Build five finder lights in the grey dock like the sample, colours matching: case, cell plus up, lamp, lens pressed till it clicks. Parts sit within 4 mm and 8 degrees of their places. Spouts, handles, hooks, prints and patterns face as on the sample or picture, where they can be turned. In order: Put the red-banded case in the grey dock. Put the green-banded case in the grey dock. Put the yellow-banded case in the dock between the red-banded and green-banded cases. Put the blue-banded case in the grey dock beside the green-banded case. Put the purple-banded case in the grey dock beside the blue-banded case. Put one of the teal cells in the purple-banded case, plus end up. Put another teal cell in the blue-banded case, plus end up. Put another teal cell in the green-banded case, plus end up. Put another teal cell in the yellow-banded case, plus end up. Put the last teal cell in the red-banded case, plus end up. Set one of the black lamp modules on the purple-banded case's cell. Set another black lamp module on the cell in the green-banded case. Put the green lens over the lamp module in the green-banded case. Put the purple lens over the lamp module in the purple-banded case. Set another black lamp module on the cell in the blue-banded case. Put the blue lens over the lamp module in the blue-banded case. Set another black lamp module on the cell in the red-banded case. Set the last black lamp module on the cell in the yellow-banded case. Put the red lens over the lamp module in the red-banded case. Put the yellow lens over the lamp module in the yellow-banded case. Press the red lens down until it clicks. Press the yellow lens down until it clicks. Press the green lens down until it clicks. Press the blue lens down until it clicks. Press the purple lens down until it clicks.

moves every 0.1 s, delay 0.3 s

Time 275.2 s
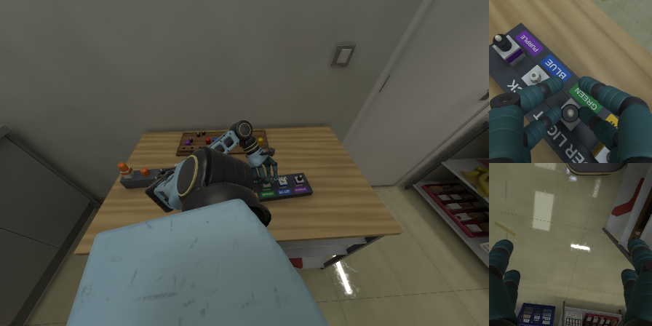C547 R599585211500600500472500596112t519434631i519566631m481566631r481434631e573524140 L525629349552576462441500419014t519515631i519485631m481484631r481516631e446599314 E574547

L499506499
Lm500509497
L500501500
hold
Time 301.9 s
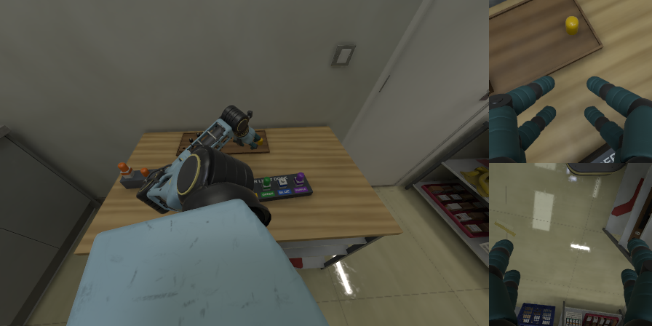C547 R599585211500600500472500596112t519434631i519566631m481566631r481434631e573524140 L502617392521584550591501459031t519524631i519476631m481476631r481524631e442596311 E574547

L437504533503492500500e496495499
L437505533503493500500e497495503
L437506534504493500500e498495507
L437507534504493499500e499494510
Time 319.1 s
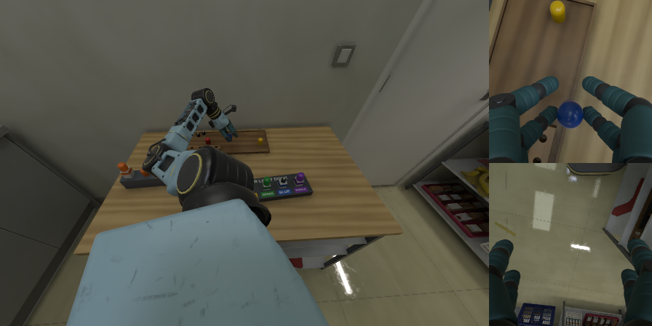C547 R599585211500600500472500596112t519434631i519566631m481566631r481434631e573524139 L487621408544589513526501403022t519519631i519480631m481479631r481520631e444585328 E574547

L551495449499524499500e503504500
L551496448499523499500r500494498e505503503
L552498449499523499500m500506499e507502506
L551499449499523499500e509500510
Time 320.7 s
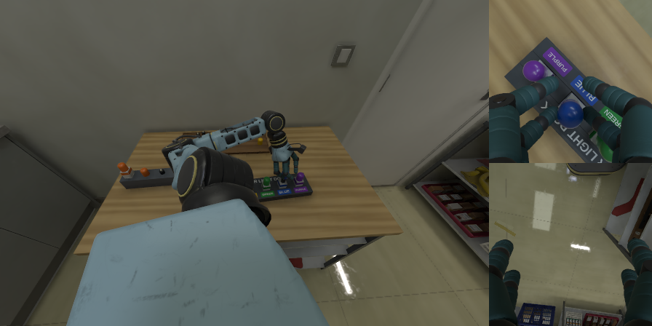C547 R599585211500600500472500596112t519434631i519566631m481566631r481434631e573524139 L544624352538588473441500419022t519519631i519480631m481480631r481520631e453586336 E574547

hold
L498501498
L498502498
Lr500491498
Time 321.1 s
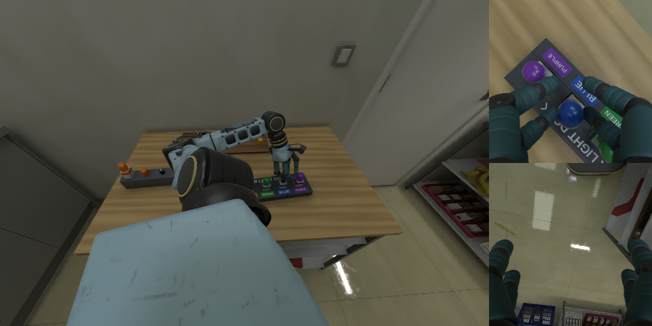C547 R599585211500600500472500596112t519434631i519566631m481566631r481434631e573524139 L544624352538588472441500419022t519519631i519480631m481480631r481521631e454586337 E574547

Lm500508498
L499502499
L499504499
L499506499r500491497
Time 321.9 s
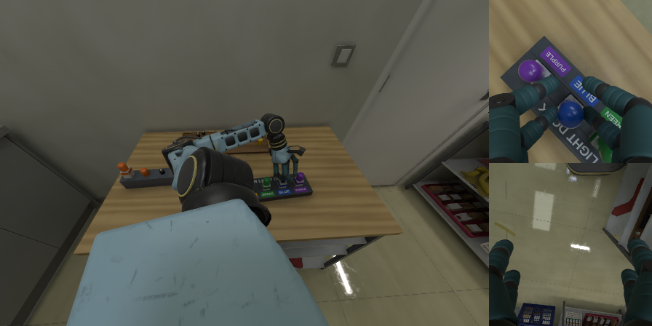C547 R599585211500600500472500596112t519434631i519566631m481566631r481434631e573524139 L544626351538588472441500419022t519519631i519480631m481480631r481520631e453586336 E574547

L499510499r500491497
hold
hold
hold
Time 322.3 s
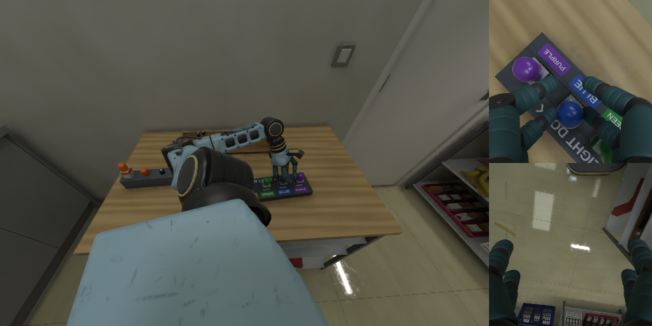C547 R599585211500600500472500596112t519434631i519566631m481566631r481434631e573524139 L544630351538588472441500420022t519519631i519480631m481480631r481520631e453586336 E574547

Lm500510497
hold
hold
Lt500509500i500491500m500500498r500501498
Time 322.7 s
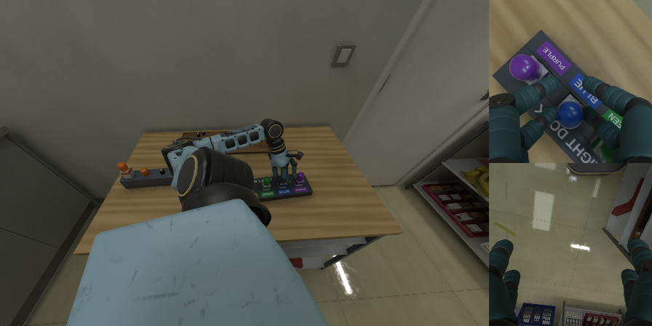C547 R599585211500600500472500596112t519434631i519566631m481566631r481434631e573524140 L544631351538588472441500419022t519519631i519480631m481480631r481520631e453586336 E574547

Lm500498498r500503498
Lm500497498r500504498
Lm500496499r500504499
Lm500495501r500505501
Lm500495501
Lm500496501r500504501
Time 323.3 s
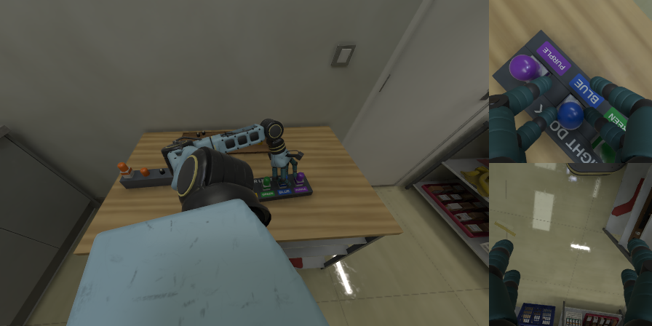C547 R599585211500600500472500596112t519434631i519566631m481566631r481434631e573524140 L544631351538588472441500419038t519528631i519473631m481478630r481523630e453586336 E574547

Lr500502501
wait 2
L499492499
L499485499
L500479499
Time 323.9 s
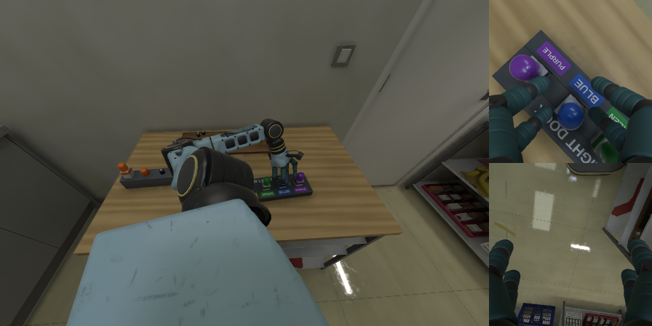C547 R599585211500600500472500596112t519434631i519566631m481566631r481434631e573524139 L544631351538588472441500419040t519528631i519472631m481472631r481528631e453586336 E574547

L500479499
L500485499
hold
hold
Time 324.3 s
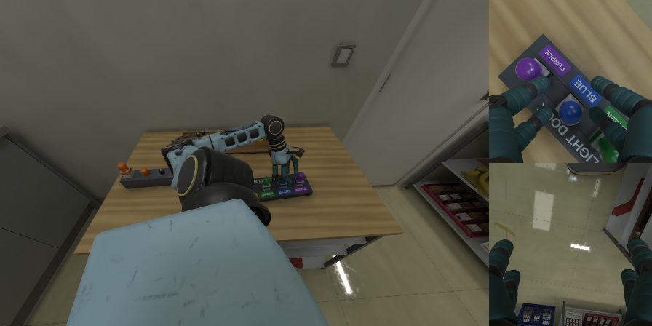C547 R599585211500600500472500596112t519434631i519566631m481566631r481434631e573524139 L544626351538588472441500419040t519528631i519472631m481472631r481528631e453586336 E574547

hold
hold
L494493503500498500500t500498500i500503500m500503500r500496500
L488487509500495499500t500490498i500515497m500514497r500485497
L478485518501489498500t500497499i500505499m500505499r500495499
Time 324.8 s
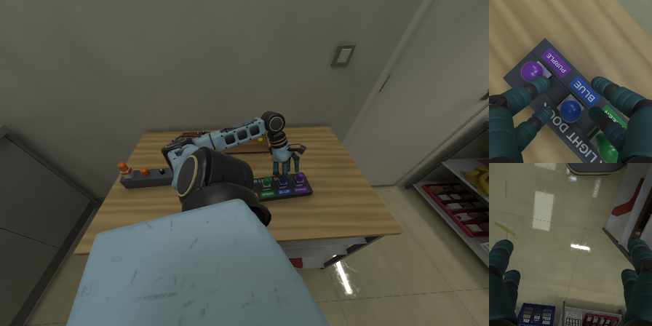C547 R599585211500600500472500596112t519434631i519566631m481566631r481434631e573524139 L544624351538588472441500419040t519528631i519472631m481472631r481528631e453585336 E574547

L469486526502484496500t500489497i500516495m500516495r500484495
L461490532502480496500t500502502i500496502m500496502r500504502
L457492535503478495500t500503502i500495502r500506502
L455495536503477495500t500505502e480507469
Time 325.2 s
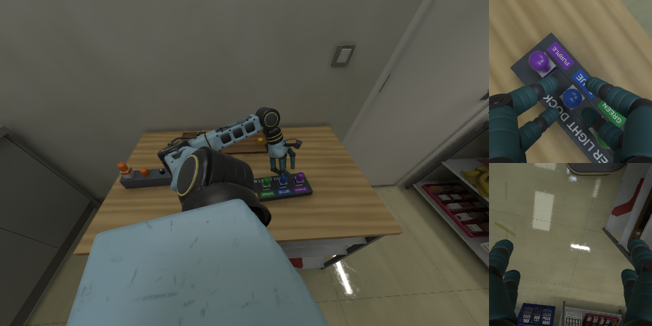C547 R599585211500600500472500596112t519434631i519566631m481566631r481434631e573524139 L540620355541588475447501415026t519523630i519480629m481480629r481520630e451586334 E574547

L455496536503477495500
L455497537502477496500
L456497537502477496500
L455498537503476495500
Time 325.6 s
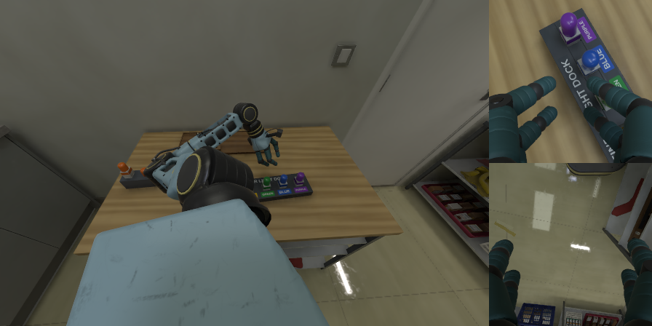C547 R599585211500600500472500596112t519434631i519566631m481566631r481434631e573524140 L526618367551585489469506405030t519524631i519477631m481477631r481523631e445590324 E574547

L455499537503476495500
L455499537503476495500
L455500536503477495500
L455500536503477495500
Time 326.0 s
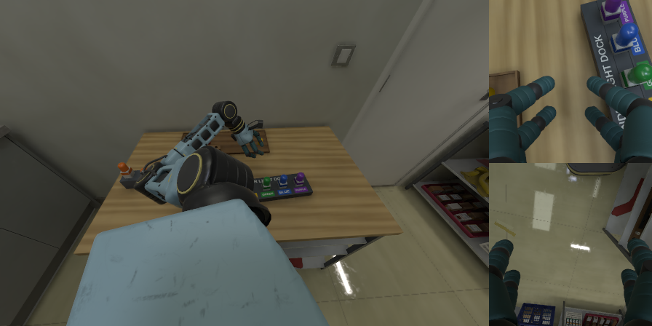C547 R599585211500600500472500596112t519434631i519566631m481566631r481434631e573524140 L512617380556582505496509401031t519524631i519476631m481476631r481524631e441592316 E574547

L455501536503477495500
L455501537503476495500
L455501537503476496500
L455502537503476496500e500500500
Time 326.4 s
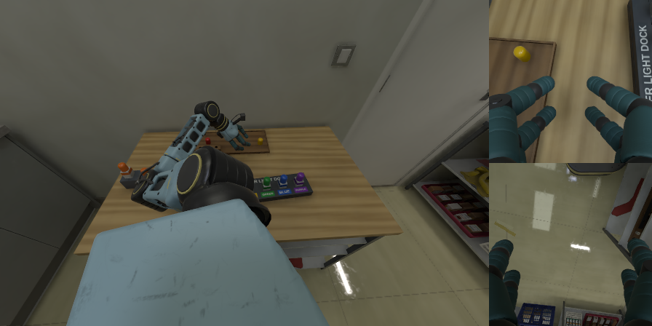C547 R599585211500600500472500596112t519434631i519566631m481566631r481434631e574524140 L497617393558579522522511403031t519524631i519476631m481476631r481524631e440594312 E574547

L455502536503476495500
L454503536503476495500
L455504536503476495500
L455504537503476495500
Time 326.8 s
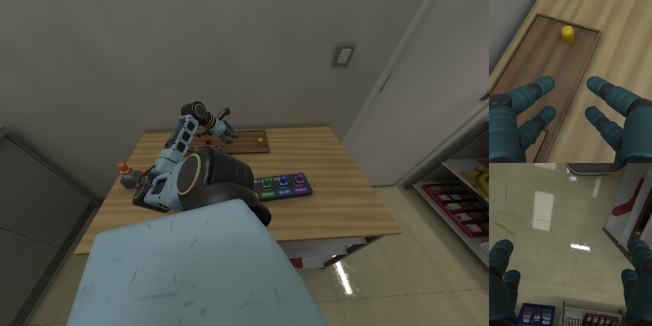C547 R599585211500600500472500596112t519434631i519566631m481566631r481434631e574524140 L483617405554575539548512413031t519524631i519476631m481476631r481524631e440595311 E574547

L456505536503476495500
L455506536503476496500
L456507536503476496500
L455508536503476496500
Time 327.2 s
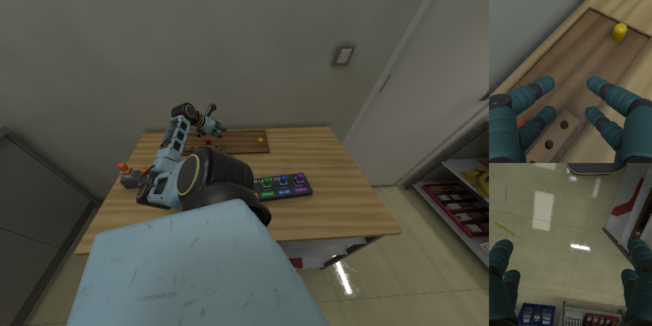C547 R599585211500600500472500596112t519434631i519566631m481566631r481434631e574524140 L468619418546570554570510429031t519524631i519476631m481476631r481524631e441595312 E574547

L455509535503476495500
L456511535503476495500
L457513534503476495500
L459517532503477496500
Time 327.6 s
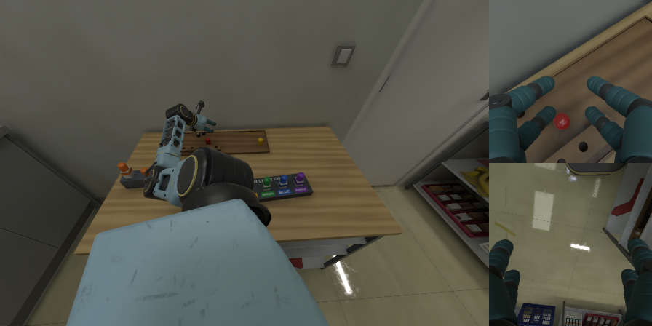C547 R599585211500600500472500596112t519434631i519566631m481566631r481434631e574524140 L453621430533567567586507450031t519524631i519476631m481476631r481524631e444595317 E574547

L463521529502478496500
L472522522502482497500
L481521514502486498500
L490515507
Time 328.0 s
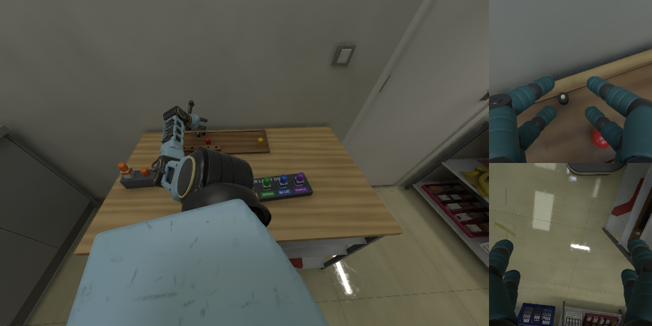C547 R599585211500600500472500596112t519434631i519566631m481566631r481434631e574524139 L438626442519563575596502474031t519524631i519476631m481476631r481524631e448592325 E574547

hold
hold
hold
hold
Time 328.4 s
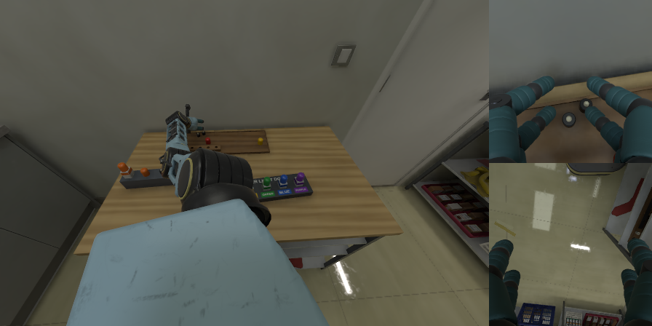C547 R599585211500600500472500596112t519434631i519566631m481566631r481434631e574524139 L432633447510561578599500488031t519524631i519476631m481476631r481524631e452590332 E574547

L499509499
L499519499
L499527499
L500527500
L500520499
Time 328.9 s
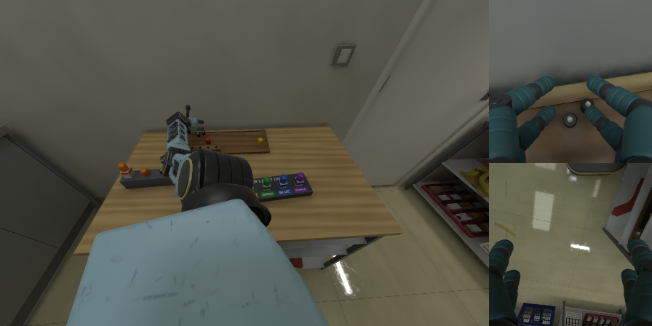C547 R600585211500600500472500596112t519434631i519566631m481566631r481434631e574524139 L432634447509561578599500489031t519524631i519476631m481476631r481524631e453590332 E574547

hold
hold
hold
hold
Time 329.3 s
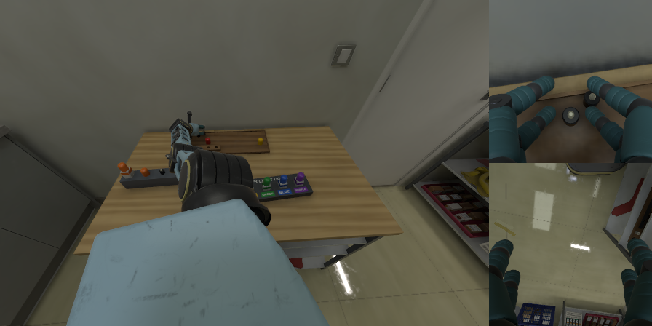C547 R599585211500600500472500596112t519434631i519566631m481566631r481434631e574524139 L431643447509561579599500489031t519524631i519476631m481476631r481524631e456588336 E574547

hold
Lt500495500i500505500m500505500r500495500
hold
Lt500495500m500505500r500495500
Lt500495500i500505500m500505500r500495500
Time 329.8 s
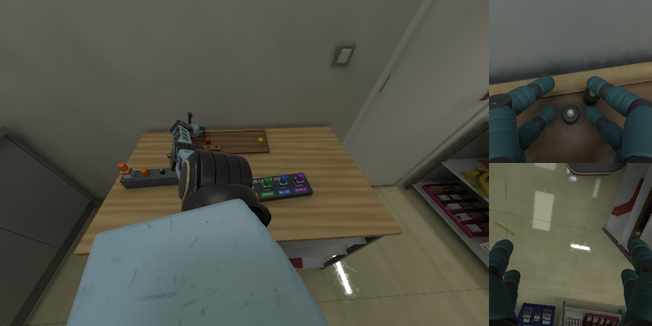C547 R599585211500600500472500596112t519434631i519566631m481566631r481434631e574524139 L432643447509561578599500489031t519524631i519476631m481476631r481524631e457588337 E574547

Lt500499500i500501500m500502500r500498500
Lt500494498i500509497m500509497r500491497
Lt500498500i500502500m500502500r500497500
Lt500495499i500506499m500507498r500493498
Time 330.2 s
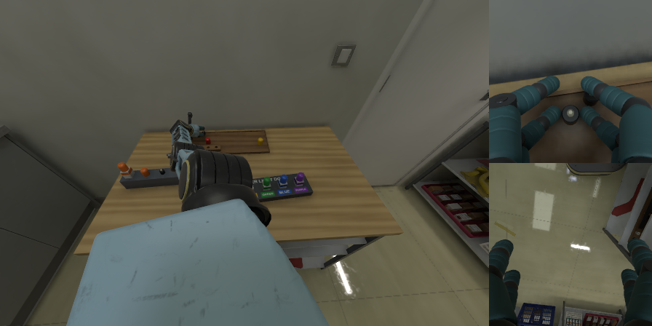C547 R599585211500600500472500596112t519434631i519566631m481566631r481434631e574524139 L432643447509561578599500489019t519517631i519482631m481482631r481518631e457588337 E574547

Lt500493497i500510496m500514495r500487495
Lt500501500i500499501m500501500r500499500
Li500496502m500501500
Lt500505502
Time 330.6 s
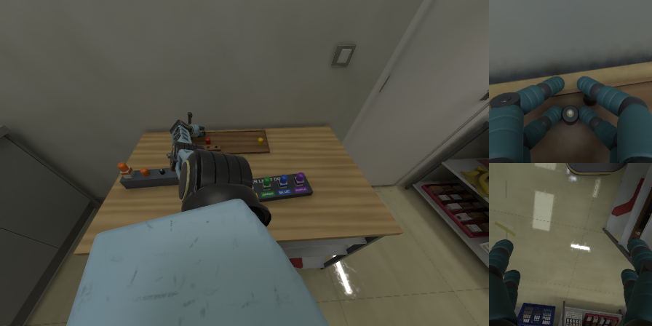C547 R599585211500600500472500596112t519434631i519566631m481566631r481434631e574524139 L432643447509561578599500489009t519513630i519487630m481484631r481516631e457588337 E574547

Lr500498500
Lr500497500
hold
Lm500503500r500496499
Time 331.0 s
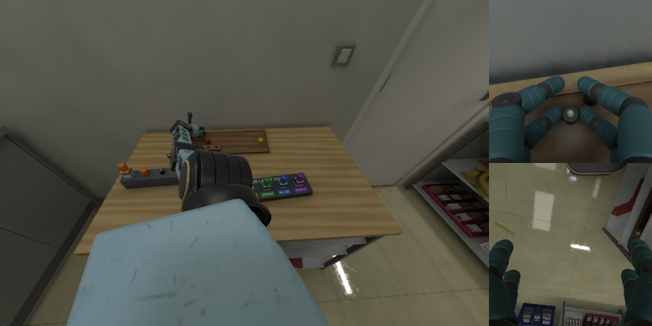C547 R599585211500600500472500596112t519434631i519566631m481566631r481434631e574524139 L432643447509561578599500489012t519515631i519486631m481483631r481517631e457588337 E574547

L499497499
L499488499
L500477498m500504499r500496499
L504464492500506500500
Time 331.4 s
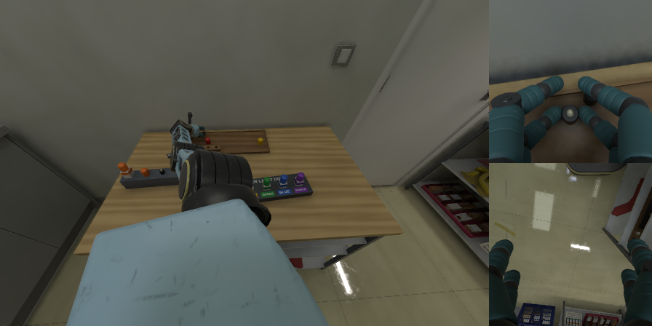C547 R599585211500600500472500596112t519434631i519566631m481566631r481434631e574524139 L431643447509561578599500489013t519515631i519485631m481483632r481517632e456588337 E574547

L508458484500512500500
L514458473500519500500m500505498
L519464464500522500500r500496498e477508468
L523471457500524499500m500505498r500495498e479509466
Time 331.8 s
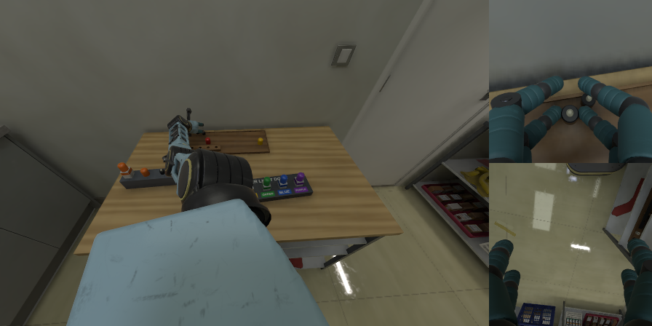C547 R599585211500600500472500596112t519434631i519566631m481566631r481434631e574524139 L432636446511562578599500486013t519515631i519485631m481483632r481516632e454590333 E574547

L525476454500525499500m500505498
L526481452500526499500
L527484451500526499500
L527487451500526499500m500505498
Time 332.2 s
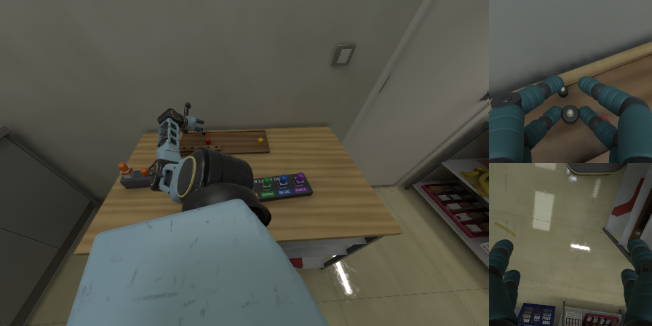C547 R600585211500600500472500596112t519434631i519566631m481566631r481434631e574524140 L439625435529562573593500463013t519515631i519485631m481484631r481516631e446593323 E574547

L527489450500526499500r500494498
L527491450500526499500m500506498
L527492450500526499500
L528493450500526499500
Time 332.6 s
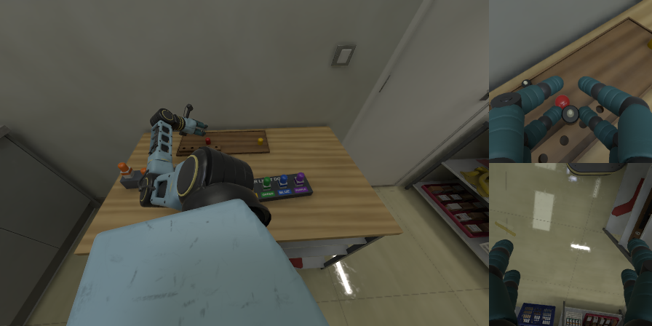C547 R599585211500600500472500596112t519434631i519566631m481566631r481434631e574524140 L448620419548562562579500439013t519515631i519485631m481484631r481516631e442596313 E574547

L528495450500526499500
L528496449500526499500
L527497450500526499500r500493498
L527498450500526499500m500507498
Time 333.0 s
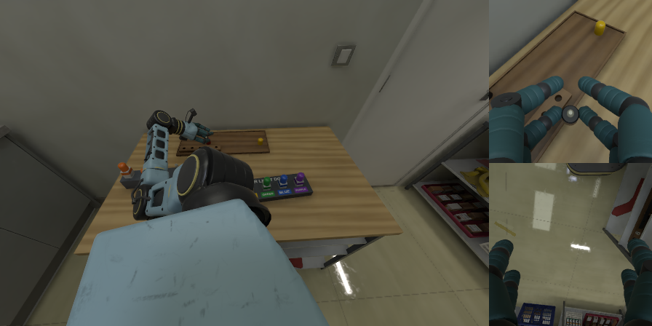C547 R599585211500600500472500596112t519434631i519566631m481566631r481434631e574524140 L458617402563562546559501419013t519515631i519485631m481484631r481516631e441598305 E574547

L528499450499526499500
L528501450499526499500
L528502450499526499500
L527503450500525499500
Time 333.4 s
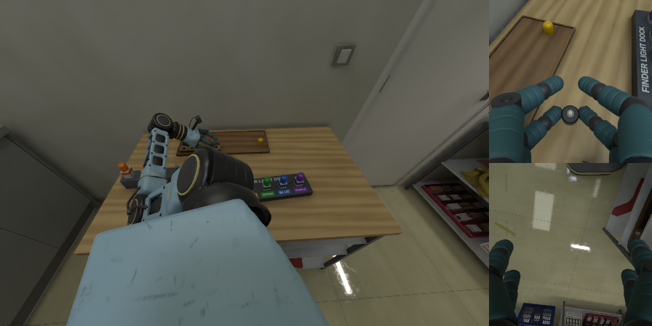C547 R599585211500600500472500596112t519434631i519566631m481566631r481434631e574524140 L467616386574562527534501406013t519515631i519485631m481484631r481516631e440599298 E574547

L527505450500525499500
L527507450500525499500
L527509451500526499500r500492498e496497486
L526512453499525499500m500508498e492492487
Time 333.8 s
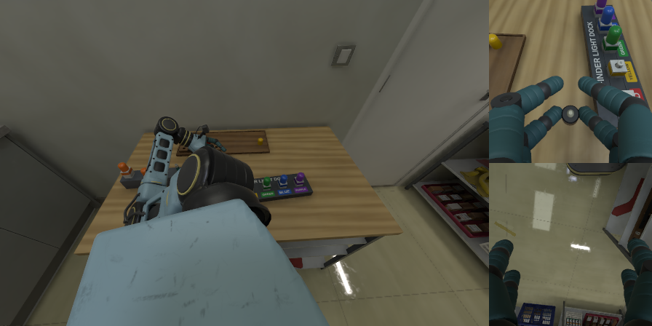C547 R599585211500600500472500596112t519434631i519566631m481566631r481434631e574524140 L477617369578562505507500400013t519515631i519485631m481484631r481516631e440600293 E574547

L524516457499524499500r500492497e493493489
L518520467499519499500
L511521478500513499500
L506516489500507499500m500508497
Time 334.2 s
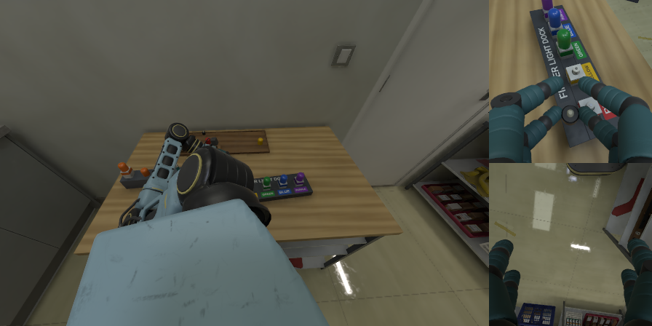C547 R599585211500600500472500596112t519434631i519566631m481566631r481434631e574524140 L486621353576562483479500402013t519515631i519485631m481484631r481516632e439599287 E574547

hold
Lm500509497
L499500499500501500500r500492497
hold
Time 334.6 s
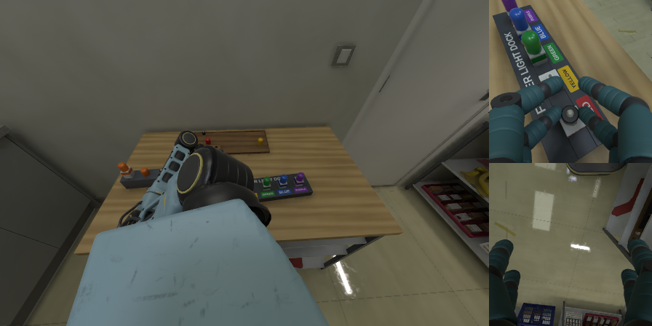C547 R599585211500600500472500596112t519434631i519566631m481566631r481434631e574524140 L490627345574562472465500406013t519515631i519485631m481484632r481516631e439599285 E574547

Lm500509497
hold
L499501500
L498502500
L498502499m500509496r500491497
hold
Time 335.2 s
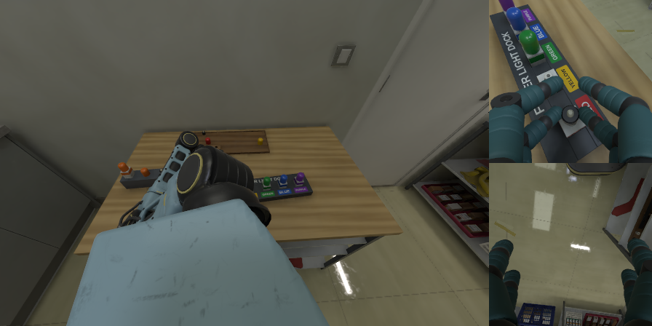C547 R599585211500600500472500596112t519434631i519566631m481566631r481434631e574524140 L490627345573562471464500407013t519515631i519485631m481484631r481516631e439599285 E574547

L499502499
L499503500
L500505500m500509497
L500507500
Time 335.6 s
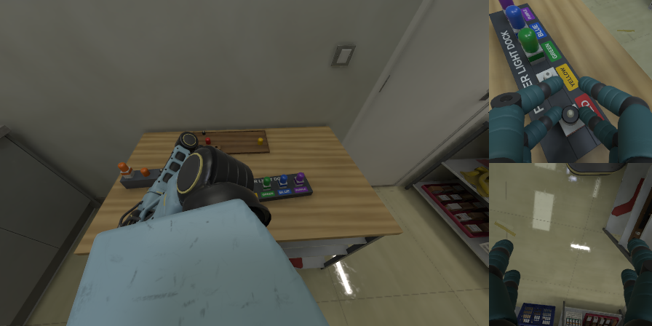C547 R599585211500600500472500596112t519434631i519566631m481566631r481434631e574524140 L489628345573562471464500407013t519515631i519485631m481484631r481516631e439599285 E574547

L500508499
L499508499
L499506499
Lm500510497
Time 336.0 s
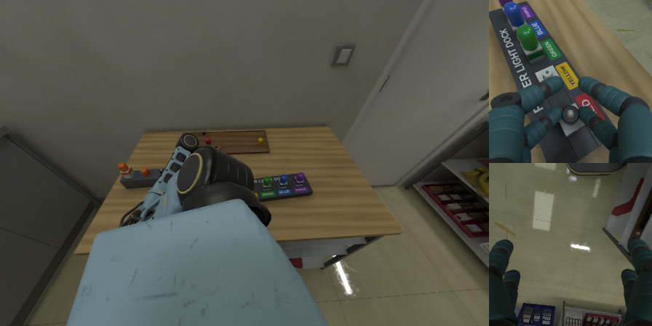C547 R599585211500600500472500596112t519434631i519566631m481566631r481434631e574524140 L489630345573562471464500407013t519515631i519485631m481484631r481516631e440600285 E574547

Lr500490497
hold
hold
Lt500507500i500492500m500502498r500498497
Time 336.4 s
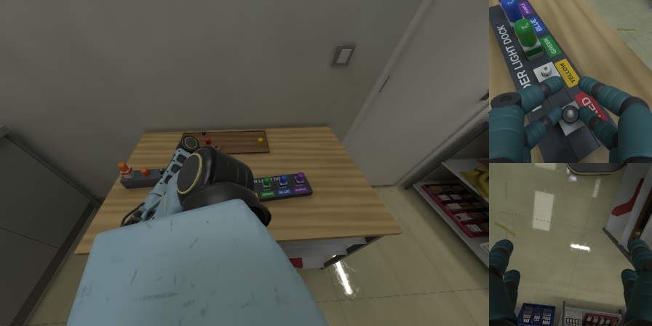C547 R599585211500600500472500596112t519434631i519566631m481566631r481434631e574524140 L489632345573562471464500407013t519515631i519485631m481484631r481516631e440600285 E574547

Lt500509500i500491500m500499498r500501497
Li500492500m500498498r500503498
Lm500497499r500503499
Lm500496500r500504500
Lm500495501r500505501
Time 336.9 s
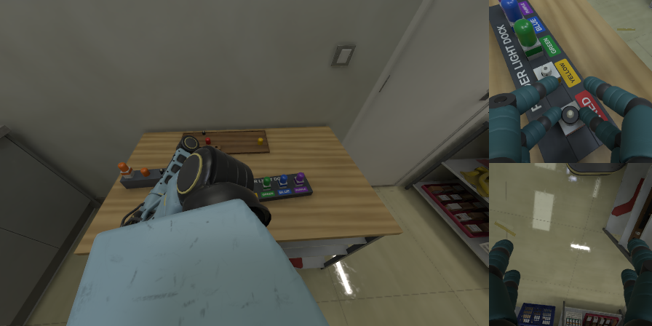C547 R599585211500600500472500596112t519434631i519566631m481566631r481434631e574524140 L489632345573562471464500407027t519522631i519479631m481483630r481517630e440600285 E574547

Lm500495502r500505502
Lm500496501
hold
hold
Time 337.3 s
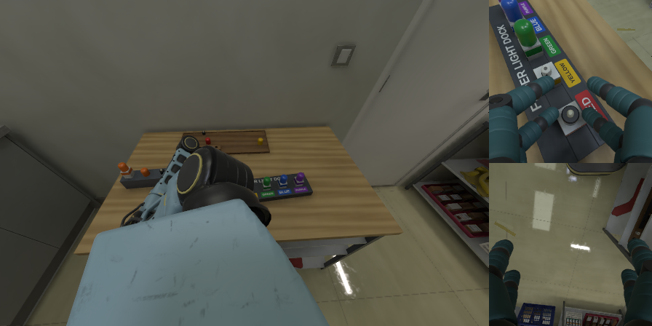C547 R599585211500600500472500596112t519434631i519566631m481566631r481434631e574524140 L489632345573562471464500407031t519524631i519476631m481479630r481521630e440600285 E574547

L499490501
L497481504500498500500
L493476514500492500500
L488478525500485500500
L484483534500480499500
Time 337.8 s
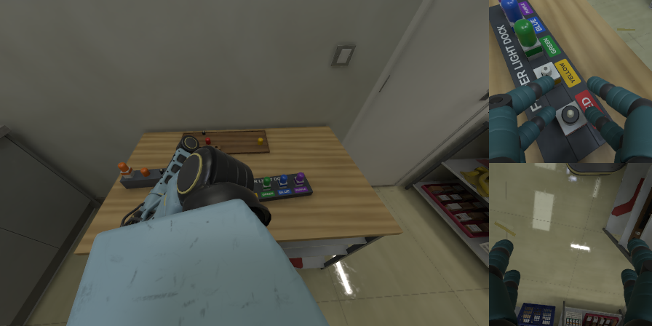C547 R599585211500600500472500596112t519434631i519566631m481566631r481434631e574524140 L489631345573562471464500407032t519524631i519476631m481476631r481524631e440600285 E574547

L481488538500477499500
L480491540500476499500
L480493541500476500500
L480494541500476500500
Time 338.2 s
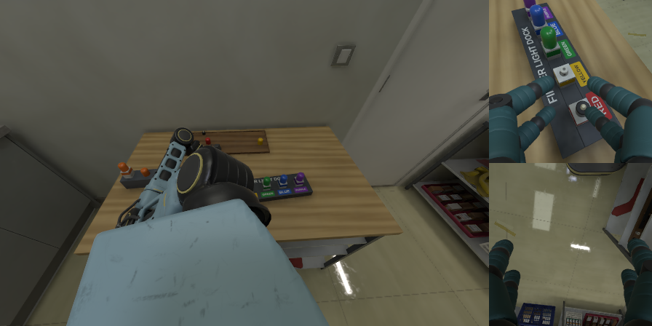C547 R599585211500600500472500596112t519434631i519566631m481566631r481434631e574524140 L486624352576562481476500403032t519524631i519476631m481476631r481524631e439599287 E574547

L480495542501476500500
L480496542501476500500
L480497542501475501500
L480498541500475501500
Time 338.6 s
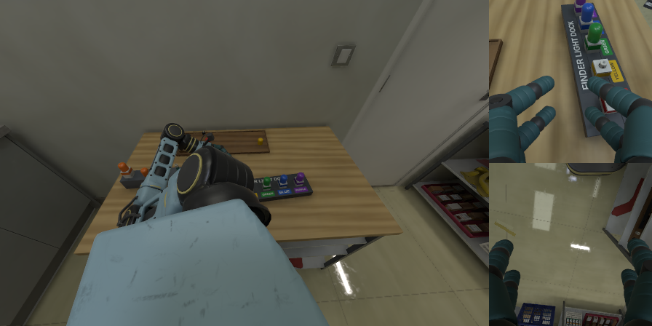C547 R599585211500600500472500596112t519434631i519566631m481566631r481434631e574524140 L480621366579561502503499400032t519524631i519476631m481476631r481524631e439599289 E574547

L480498541501475501500
L479499542501476500500
L479500542501476500500
L479500542501475500500
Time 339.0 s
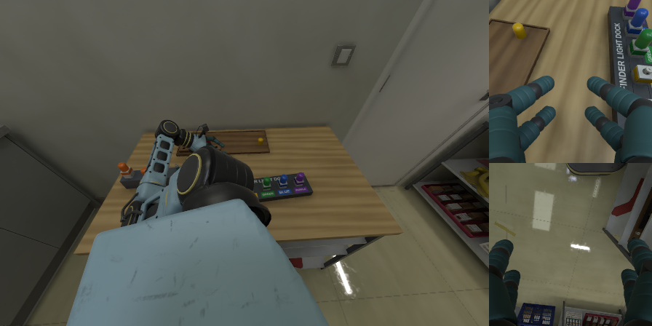C547 R599585211500600500472500596112t519434631i519566631m481566631r481434631e574524140 L473620380575562523530499405032t519524631i519476631m481476631r481524631e439599293 E574547

L480501542500475500500
L480501542501475501500
L480502541501475501500
L480502541501475501500
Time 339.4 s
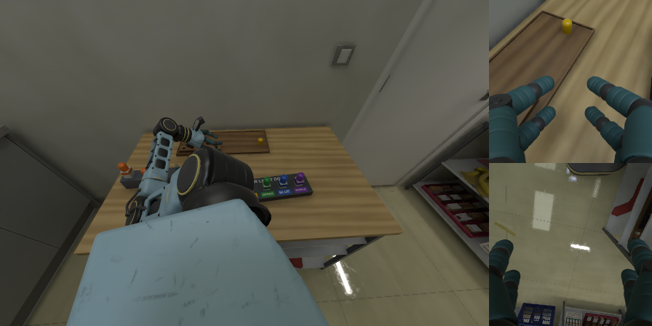C547 R599585211500600500472500596112t519434631i519566631m481566631r481434631e574524140 L466620395566561542554499416032t519524631i519476631m481476631r481524631e440599297 E574547

L480502541501476500500
L480503541500476500500
L480504542500476501500
L480504542500475501500
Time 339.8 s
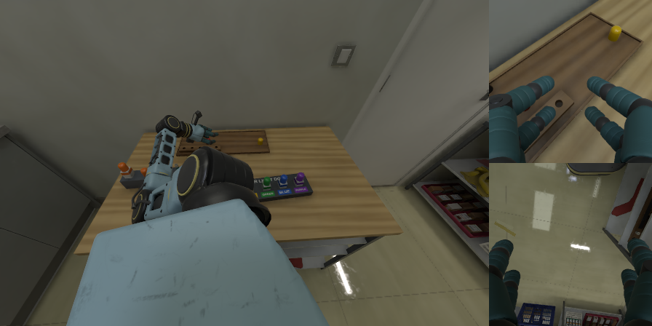C547 R599585211500600500472500596112t519434631i519566631m481566631r481434631e574524140 L459620409552562559575500434032t519524631i519476631m481476631r481524631e441599302 E574547

L480505541501475501500
L480506541501475501500
L481507540501475501500
L481509540501475501500
